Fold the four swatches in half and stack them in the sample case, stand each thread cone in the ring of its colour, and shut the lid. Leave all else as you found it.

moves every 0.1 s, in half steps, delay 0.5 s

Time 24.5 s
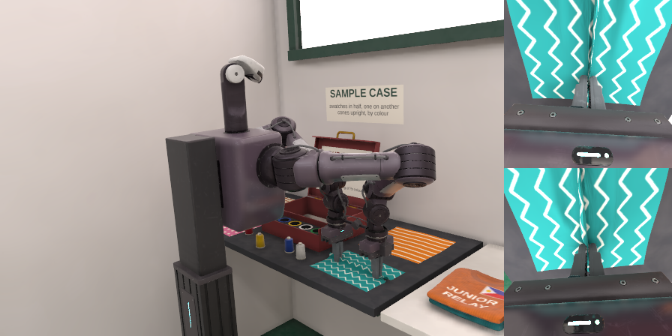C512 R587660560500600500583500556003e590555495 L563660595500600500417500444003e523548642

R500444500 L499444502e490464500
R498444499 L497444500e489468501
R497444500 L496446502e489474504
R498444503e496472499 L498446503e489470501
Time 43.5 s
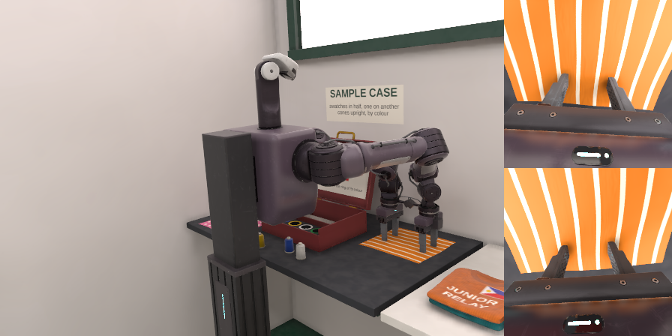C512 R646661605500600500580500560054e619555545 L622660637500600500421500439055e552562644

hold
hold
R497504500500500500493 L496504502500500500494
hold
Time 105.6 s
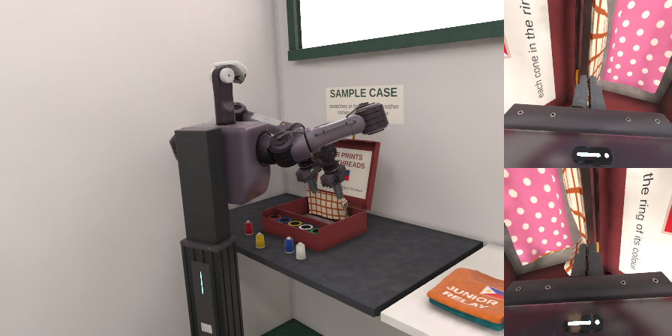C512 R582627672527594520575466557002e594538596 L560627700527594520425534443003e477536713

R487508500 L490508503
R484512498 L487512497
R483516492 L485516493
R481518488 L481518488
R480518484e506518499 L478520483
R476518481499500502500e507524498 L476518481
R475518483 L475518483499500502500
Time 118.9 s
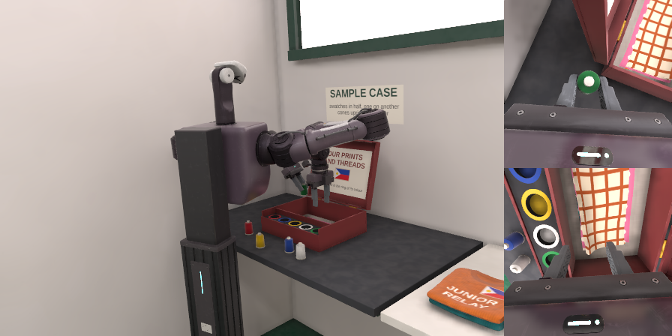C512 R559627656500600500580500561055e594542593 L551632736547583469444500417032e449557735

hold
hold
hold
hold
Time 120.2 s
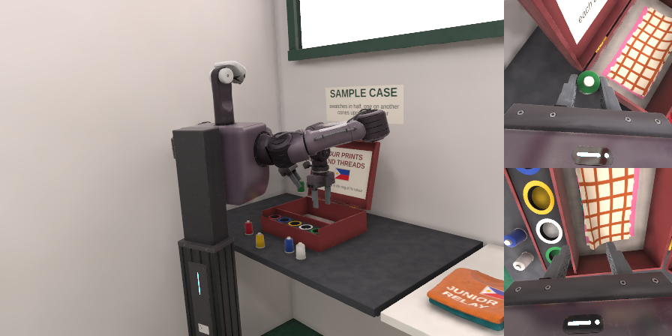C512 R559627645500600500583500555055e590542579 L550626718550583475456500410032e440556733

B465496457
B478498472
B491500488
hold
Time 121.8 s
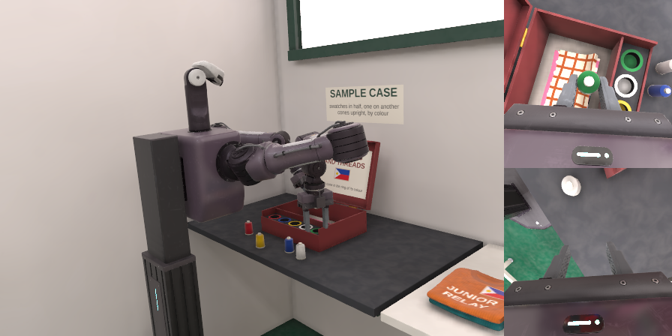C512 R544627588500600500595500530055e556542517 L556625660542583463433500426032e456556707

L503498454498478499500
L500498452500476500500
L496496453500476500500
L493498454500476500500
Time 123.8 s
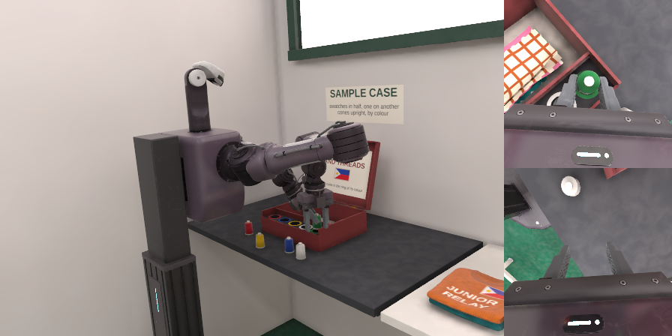C512 R544627588500600500595500530055e556542517 L552636630556583492486499401032e471566696

L502498501
L500498500
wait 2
L497498500
hold
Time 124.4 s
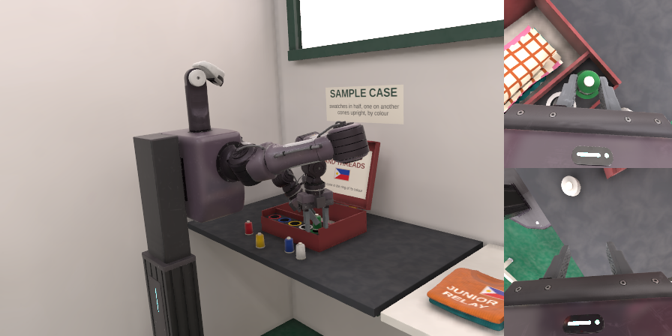C512 R544627587500600500595500530055e556542517 L552636630556583492486499401032e471566696

L496500499
L494502501
L494504501
L497506500
L497508500e501500498
L497510500e501500498
L497510500
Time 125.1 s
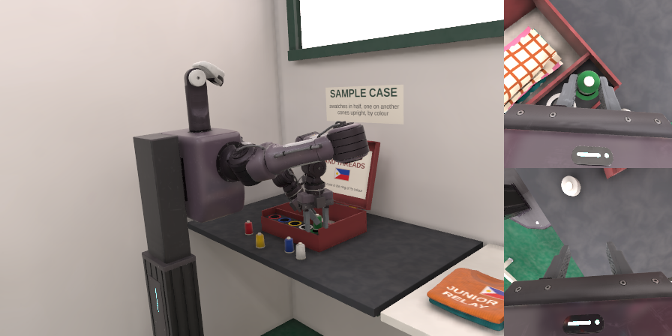C512 R544627587500600500595500530055e556542517 L552636630556583492486499401032e471566696

L496512499
L497512500
L497510500
L497508500
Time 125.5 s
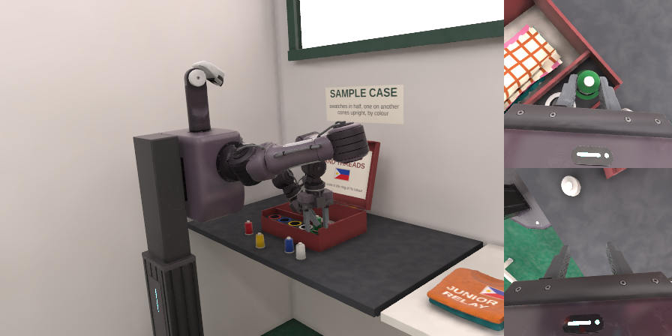C512 R544627587500600500595500530055e556542517 L552638630555583492486500401032e471566696

L497506500
hold
hold
L497502500
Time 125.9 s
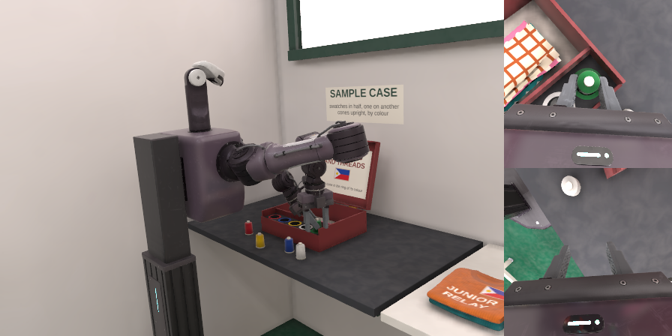C512 R544627587500600500595500530055e556542517 L552641630555583492486499401032e471567696

L497500500502500501510
L497500500502500501507
hold
hold
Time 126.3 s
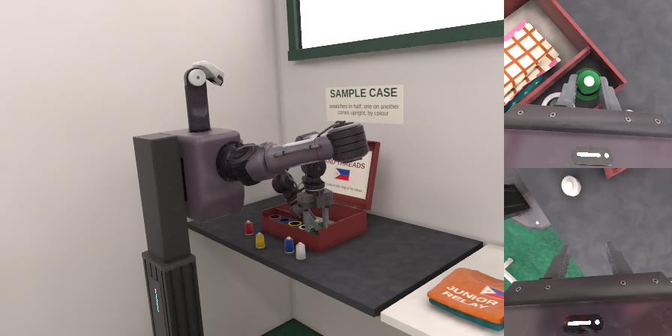C512 R544627587500600500595500530055e556542517 L552642630556582492486499401032e471568696

hold
hold
hold
hold
L493488499
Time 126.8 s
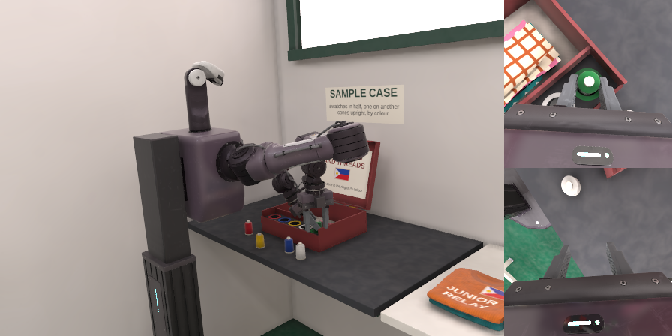C512 R544627587500600500595500530055e556542517 L552642630556583492486500401033e471568696

L487480500
R496498499 L483470499
L479464501
L473462505498500499500e486476514
L467462510500500500513e483474515
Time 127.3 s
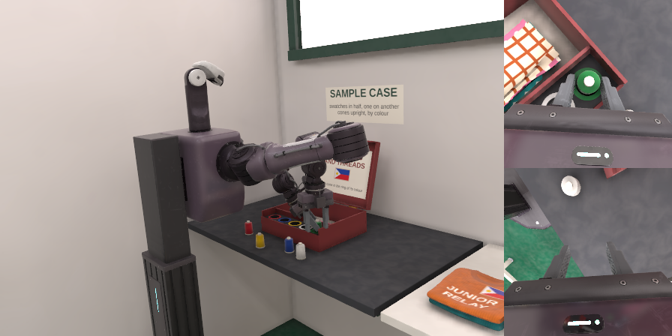C512 R544627587500600500595500530055e556542517 L552642630555583492486500401039e471568696

L461470520501500508500
L454478530502498517500
L446482539504498521500
L442486548504500521500
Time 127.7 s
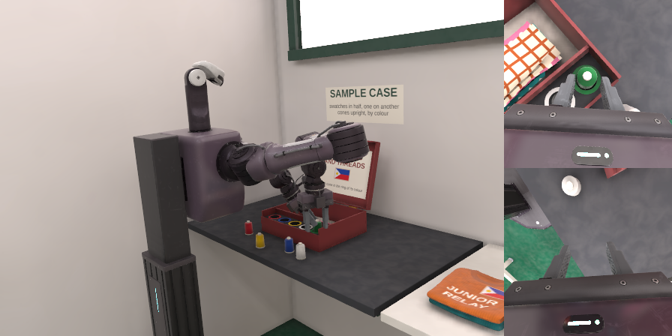C512 R544627587500600500595500530055e556542517 L549636630555583492486500401039e470566697

L438488553504500521500e465470521
L437492554503500522500e461452520
L438494553503500522500e461452517
R496498502500500500497 L438496550504500521500e460454515
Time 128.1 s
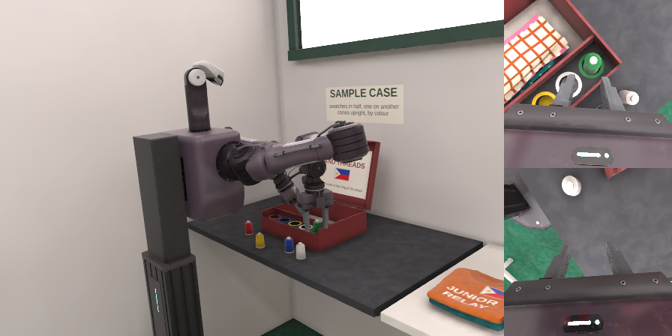C512 R544627587500600500595500530055e556542517 L539629635549587493487500401043e464559702

R494498508500504500500 L436500549504500518500e459466513
R488500516500510500500 L434504548503500515500e452470516
R480502528500514500500 L433506549502500514500e446468513
R476504537500518500500 L432508551502500514500e446470511
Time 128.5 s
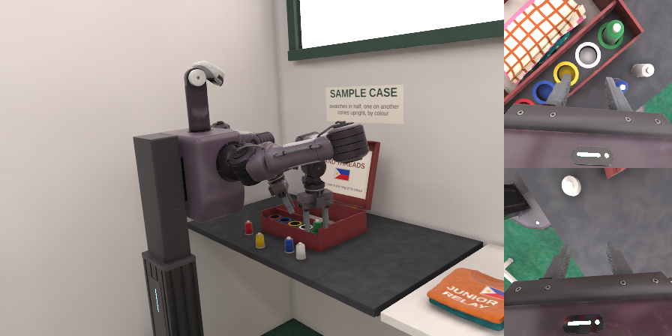C512 R544627587500600500595500530055e556542517 L526627647534594495487500401052e455550706

R475508539500522500500 L430510549502500514500e446484511
R475514539500526500500 L431512545502500514500e453496508
R476518534500526500500 L435516543503500515500e459490506
R478520534500526500500 L441518540503500515500e468488502
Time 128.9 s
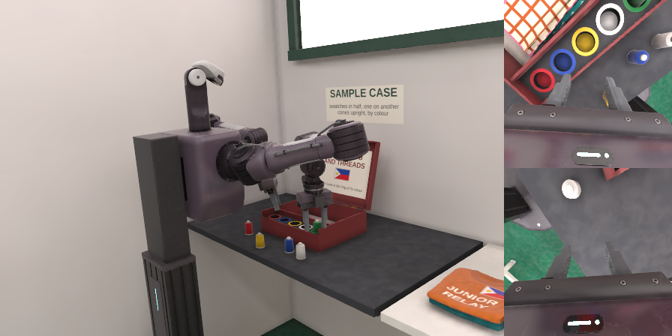C512 R543627589500600500596500526052e557541519 L514627656523597498487501401052e448545709

R480524528500526500500 L448518533502500514500e476498501
R481526524502524501500 L456524527502500514500
R482532519502516501500 L464540523
R485542516500508500500 L474554517
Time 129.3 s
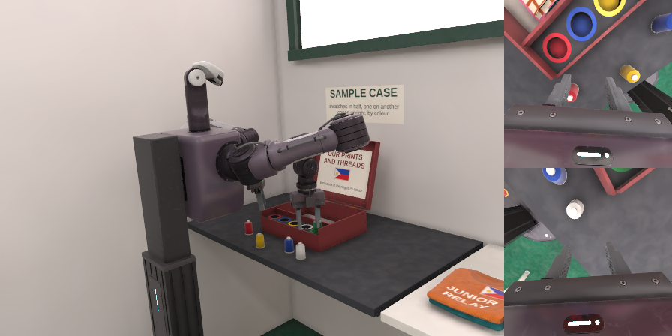C512 R537630598500600500600500507052e561538535 L497630668511599499487500401052e433540712

R490550513 L484556510
R494552508 L492554507
R496550502 L497546500
R497546498e504520518 L500538497
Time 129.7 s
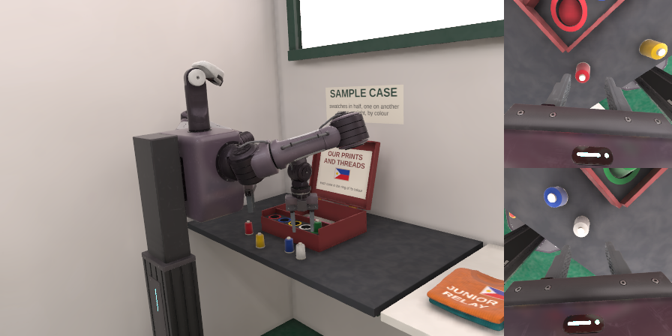C512 R533636605500600500599500489052e564540544 L487635675501600500486500401052e428541713

R498534496 L500528497
R500522497 L498520499
R498510499 L498510499
hold
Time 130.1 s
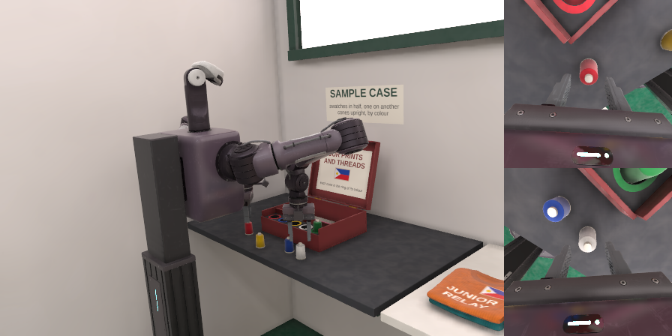C512 R531645607500600499599500487052e565545550 L484647678500600500486500401052e427546714

hold
hold
hold
hold
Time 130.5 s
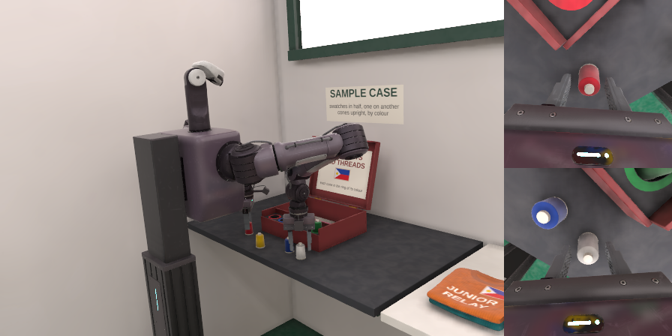C512 R531654607500600499599500487052e566548553 L484654678500600500486500401052e430550714

R500500497 L500498497
L501498496
R500498497
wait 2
R498500499501500498495 L498500499500500500495
hold
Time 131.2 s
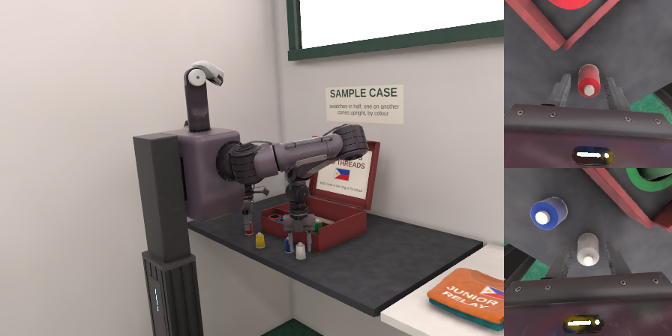C512 R531654607500600500599500487052e566549553 L484654678500600500487500401052e430550714

L498498499
hold
R498498499500500500495
L498498499500500500495
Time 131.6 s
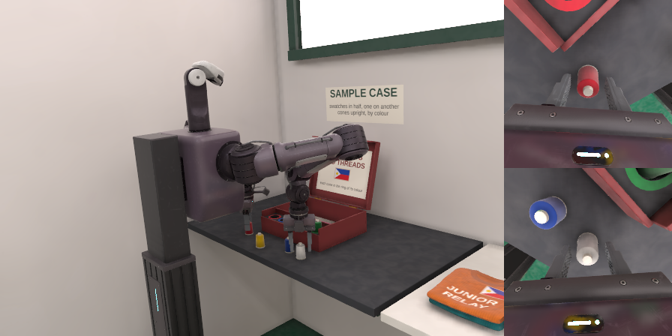C512 R531654607500600500599500487052e566549553 L484654677500600500487500401052e430550714

R498498499500500500495
L500500500500500500495
R498500499500500500495
L498498499500500500495
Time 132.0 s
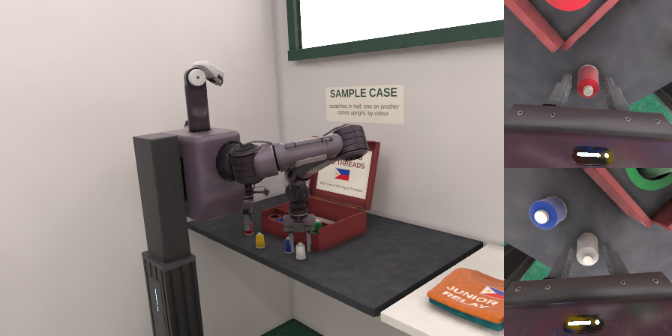C512 R531654607500600500599500487042e566549553 L484654677500600500486500401047e430550714

R501500498500500500495
L498498499501500498495
R498500499500500500495
R498500499 L500500497500500500495
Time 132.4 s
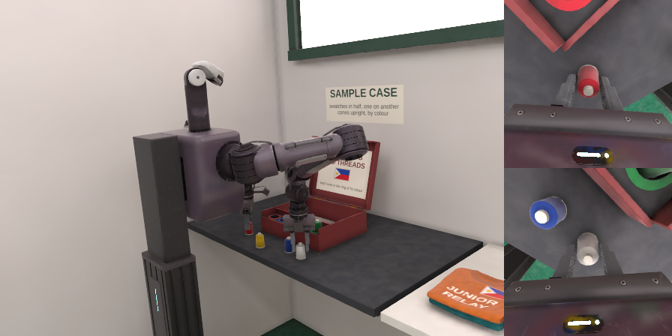C512 R531654607500600500599500487032e566549553 L484654677500600500487500401037e430550714

hold
hold
L498498499
hold
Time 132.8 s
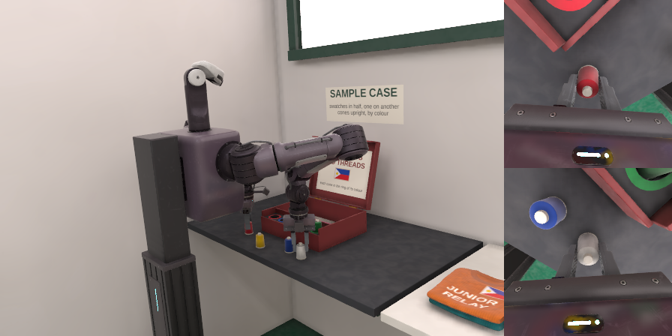C512 R532654607500600500599500487032e566549553 L484654677501600500486500401032e430550714

hold
R498492499 L498492499
R498482499 L498484499
R498472499 L498476499
R498464499 L500470497502500501500
R500456500 L502464494
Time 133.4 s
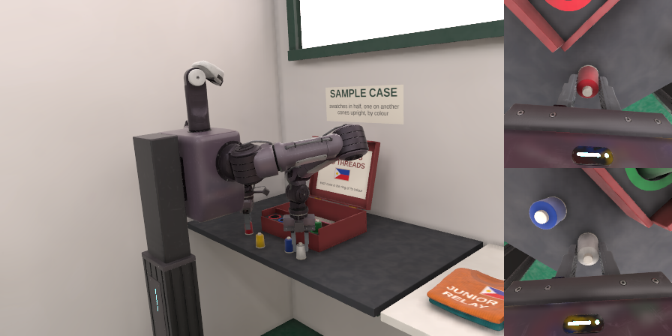C512 R532654607500600500599500487031e566549553 L484654677501600500486500401032e430550714

R498454503 L506458492
R498454516 L513458487499500502500
R496456530e495470519 L521458483
R496462540 L525462484
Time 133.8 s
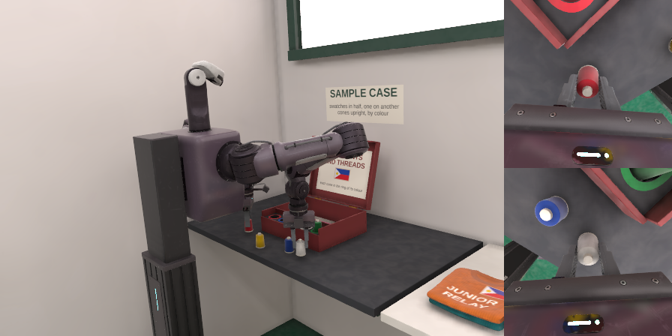C512 R531648607500600500599500487031e565546551 L484649677500600500487500401032e429548714

R496470548 L528468484
R497480549 L528476487e533472488
R501490547 L530482491e532464485
R503496548 L537488496e534476486
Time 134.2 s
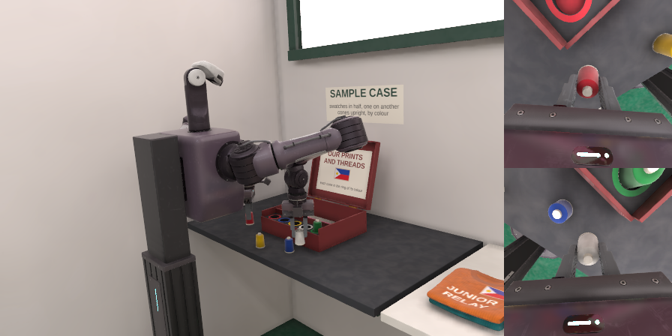C512 R531640610500600500599500487031e565542550 L486641675500600500487500401032e430545713

R505496552503500500500 L542492502e534490489
R509496550 L545494510
R516498548 L544496515
R522500543 L540498517
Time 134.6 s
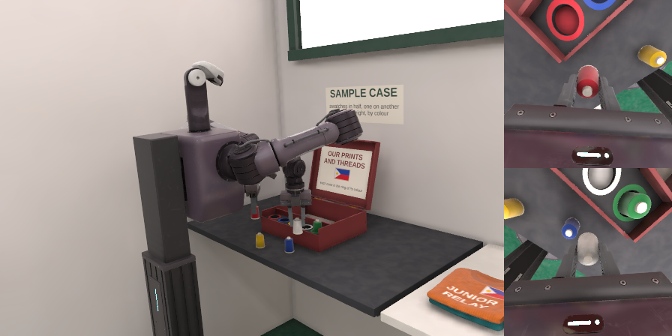C512 R531634621500600499599500487031e563538561 L494635672499600500486500401032e437538710

R526502535 L535502517
R526506528 L528506517
R524508524 L523508516501500498500
R519508518 L519506512
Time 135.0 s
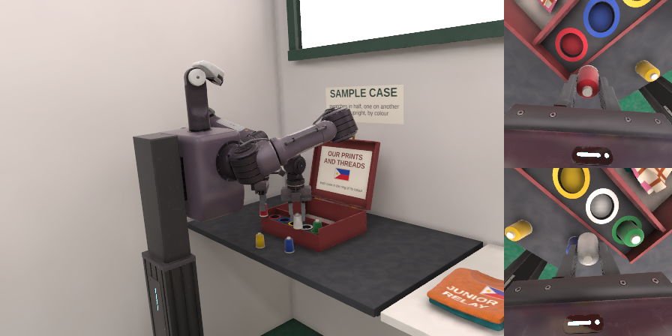C512 R533634632500600500599500487031e561537568 L503634674499600500487500401032e443537708

R511506511 L511506509
R506502505
Re496494505
hold
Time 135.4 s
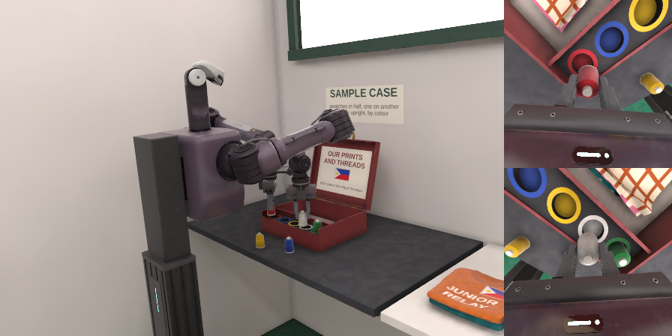C512 R539635640500600500599500487031e560538573 L510635678499600500487500401032e448538707

hold
R497500498 L501500498
R495502496 L503502500
R497504498 L501504498
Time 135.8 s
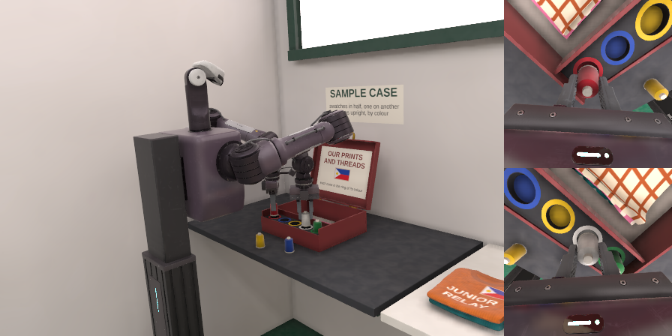C512 R541636642500600500599500487031e560540575 L513636680500600500487500401032e449539707

R498504499 L498504499
R498506499 L497506498
R497508498 L497508498
R498510499 L498510499e507502498
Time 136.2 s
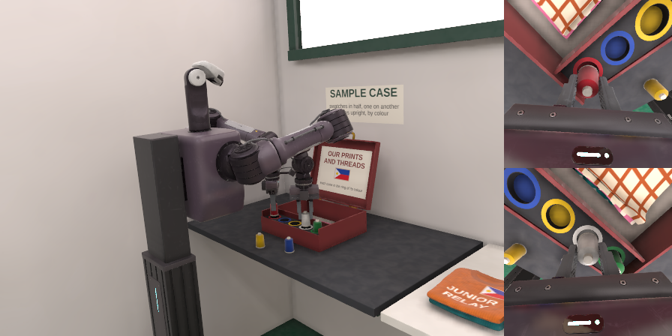C512 R541636642500600500599500487031e559539575 L513636680500600500487500401032e450539706

R498510499 L498510499e507502498
R500510497 L500510497e507504498
R500510497 L500510497
R500508497 L498508499
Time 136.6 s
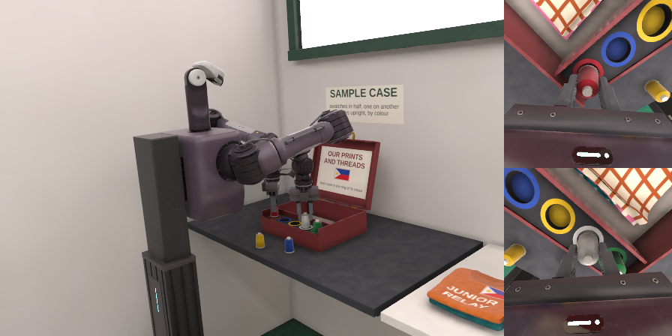C512 R541638642500600500599500487031e560540576 L513638680500600500487500401032e450540707

R498504499 L498504499
L498502499
hold
hold
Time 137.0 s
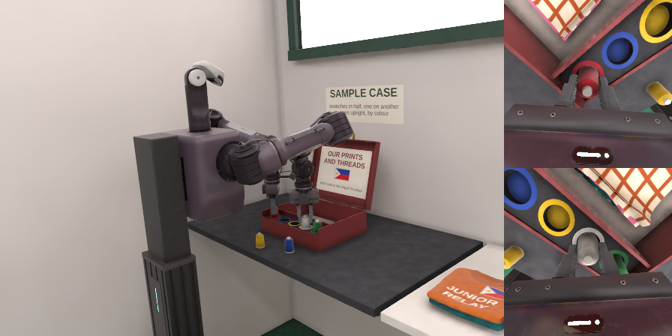C512 R541640642500600501599500487031e560541576 L513641680500600500486500401032e451540706

R500500497500502500510 L498498499500500500510
hold
R500500497500500500500
hold
R498498499
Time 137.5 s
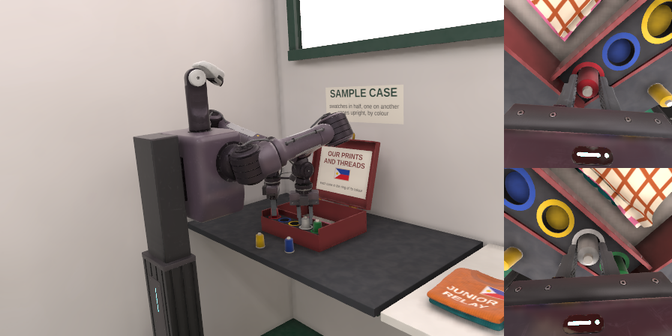C512 R541641642500600500599500487031e560542577 L513642680500600500487500401032e451541706

hold
hold
hold
R498490499 L498490499
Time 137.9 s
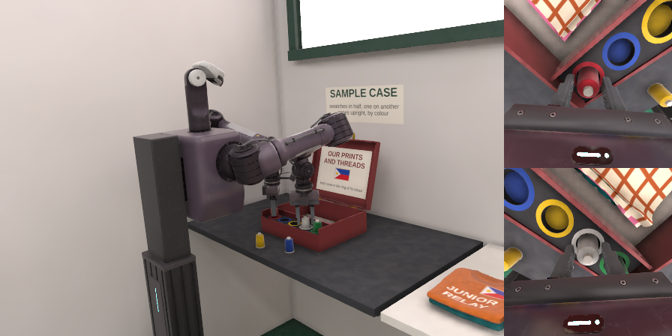C512 R541642642500600500599500486041e560542576 L513642680500600500487500401042e451541706

R498478499500498500500 L498478499
R497468498 L497466498
R497460498500500500494 L498462496500500500511
R500450497501496498500 L498464493
R504446498502492497500 L493470489
R515444497507488495500e496466476 L485478470
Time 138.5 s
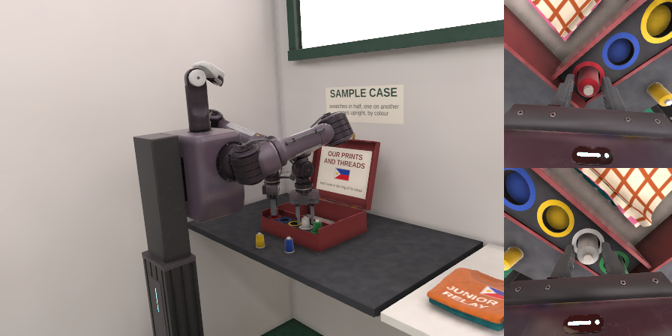C512 R541639642500600500599500487041e560541576 L513639680500600500487500401042e450540706

R525444491509482495500 L476484453
R536444487509480495500 L470490441
R545448485509478495500 L470494435e509494495
R552450485511478493500 L471500436e517496491
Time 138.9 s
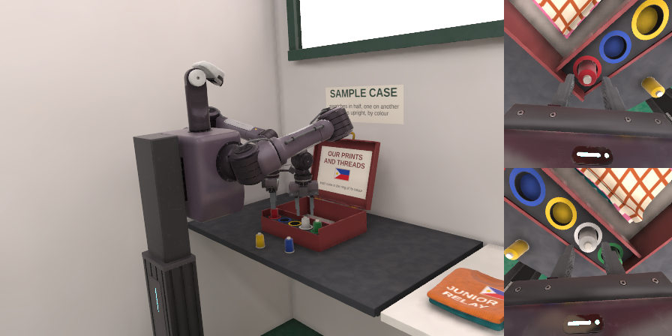C512 R541629642501600502600499490041e559536573 L512632679500600500486500401042e448536706

R554450487511480493500 L476502437e519498492
R551452490511480493500 L476508437
R546452493509480492500 L473510438
R542452498510478490500 L473514441
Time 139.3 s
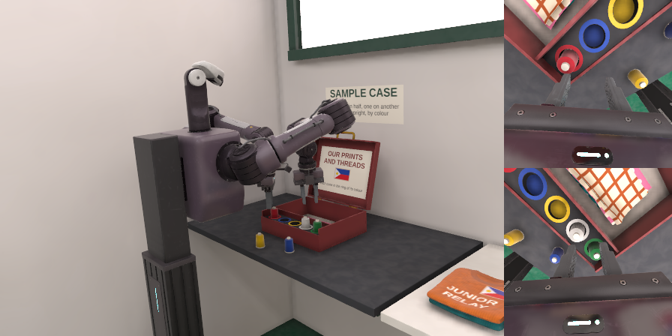C512 R549617640504599509600495505035e559529563 L506630667500600500487500401053e449535706

R540452501511476489500 L477516446
R539452503511476486500 L482518452
R538454504512476484500e491488475 L483522461
R537454509512476484500 L484534469
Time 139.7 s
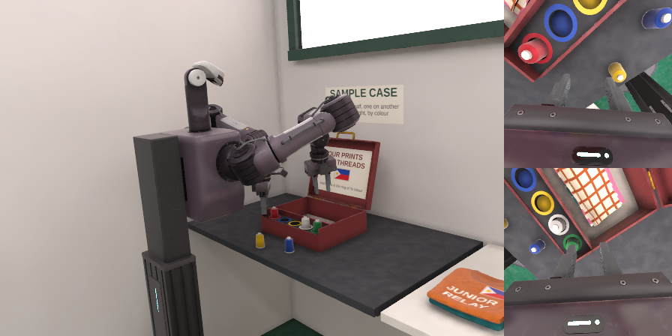C512 R560608638507598517598490518035e559527554 L502631655500600501487501401053e453535704

R535456507511476486500 L486546476e526526493
R534458509511476486500 L491552485e523528493
R533460510510478487500 L495554493e517532498
R527466511509482489500 L497548498e514530496
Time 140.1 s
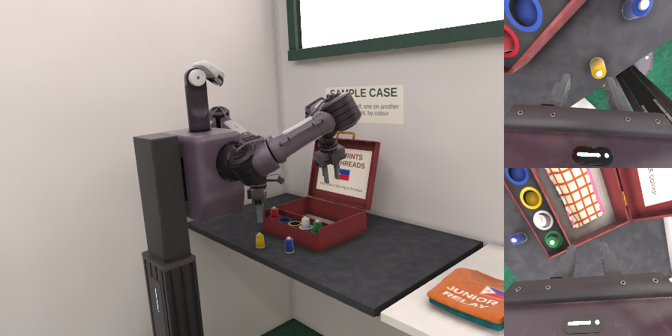C512 R569597638512596527591479534035e558525546 L498635644500600500487500401053e460538701

R520472510507484491500 L497536500
R512478507506488492500 L497526500
R509484505505492494500 L497518500
R503492502 L497510500
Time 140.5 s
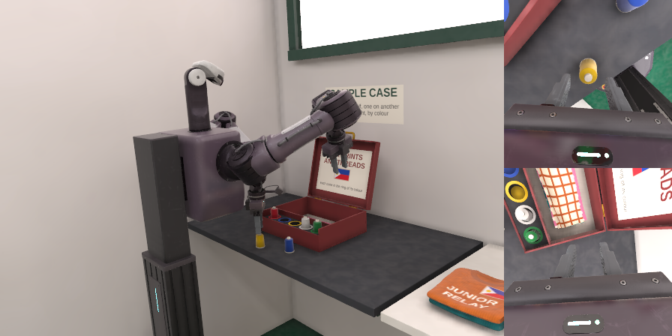C512 R577588640516591538581466548035e557524540 L495645639500600500487500401053e466543698

R499496502 L497502500
hold
hold
hold
